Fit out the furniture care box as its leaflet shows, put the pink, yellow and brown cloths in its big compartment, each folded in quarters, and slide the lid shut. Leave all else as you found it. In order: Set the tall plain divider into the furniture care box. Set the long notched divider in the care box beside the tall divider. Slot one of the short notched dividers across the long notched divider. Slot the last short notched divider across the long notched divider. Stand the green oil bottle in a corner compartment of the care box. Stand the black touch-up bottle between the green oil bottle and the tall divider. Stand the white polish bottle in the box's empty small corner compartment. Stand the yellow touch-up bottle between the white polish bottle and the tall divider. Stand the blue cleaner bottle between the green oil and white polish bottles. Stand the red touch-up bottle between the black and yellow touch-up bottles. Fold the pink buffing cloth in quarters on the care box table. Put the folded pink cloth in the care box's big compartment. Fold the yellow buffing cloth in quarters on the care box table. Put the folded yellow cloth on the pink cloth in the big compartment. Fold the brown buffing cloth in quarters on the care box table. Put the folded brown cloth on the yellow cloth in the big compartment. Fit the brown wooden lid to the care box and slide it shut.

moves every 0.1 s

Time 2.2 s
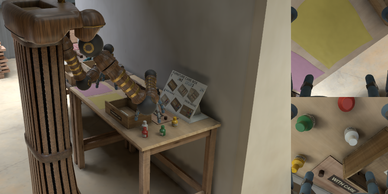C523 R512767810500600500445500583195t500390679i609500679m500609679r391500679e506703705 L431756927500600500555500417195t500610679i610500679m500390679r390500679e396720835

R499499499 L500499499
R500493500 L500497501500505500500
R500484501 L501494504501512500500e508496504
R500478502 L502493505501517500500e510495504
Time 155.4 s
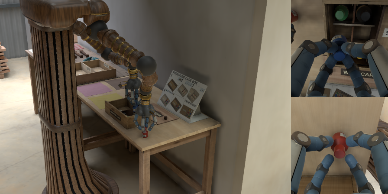C523 R504782790500600500402500520039t500471679i530500679m500530679r470500679e504647708 L486758838507599488402510520019t500519679i519501679m500481678r481501679e427696935

R498499501t500505500i496500500 L498512501
Rt500505500i496500500m500495500r505500500 L498511501e500501499
Rt500505500i495500500m500495500r505500500 L498511500e501501499
Rt500505500m500495500r505500500 L498512500
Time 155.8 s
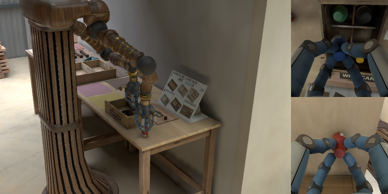C523 R504782790500600500402500520027t500477679i525500679m500524679r476500679e504647708 L486763838507599488402509520019t500519679i519501679m500481678r481501679e426697935

Rt500505500i495500500m500495500r505500500 L498512500
Rt500505500i495500500m500494500r505500500 L498511501
Rt500501500i495500500m500499500r501500500 L498510501
Ri495500500 L499506501
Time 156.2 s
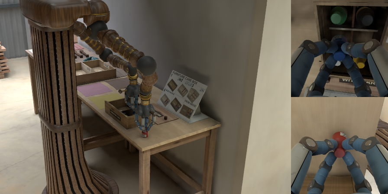C523 R504782790500600500402500520022t500480680i520500679m501522680r478500680e504647708 L486768838507599488402509520019t500519679i519501679m500481678r481501679e424699934

Rt500505498i496500498m499493497r506500497
Rt500510496i491500495m499486494r513500494 L499499500
Rt500511495i489500493m500484492r516500492 L498499500
Ri489500493
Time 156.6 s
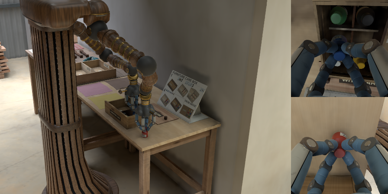C523 R504782790500600500402500520019t500482679i519500679m501521680r480500679e504647708 L486768838507599488402510520019t500519679i519501679m500481678r481501679e424699934

Rm499485492r514500493 L498502500
Ri489500494 L499504500
L499505500
L499505501m500514492r519502489
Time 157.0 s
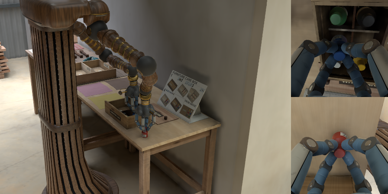C523 R504782790500600500402500520019t500482679i519500678m501520679r480500679e504647708 L486770838507599488402510520019t500519679i519501679m500481678r481501679e424700934

L498505501
L498504501
L498504500
L499505500
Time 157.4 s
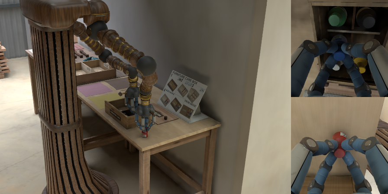C523 R504782790500600500402500520019t500482679i519500678m501520679r480500679e504647708 L486773838507599488402510520019t500519679i519501679m500481678r481501679e423700933

L499505500
L499504500
L498504501
L498505501e502498499
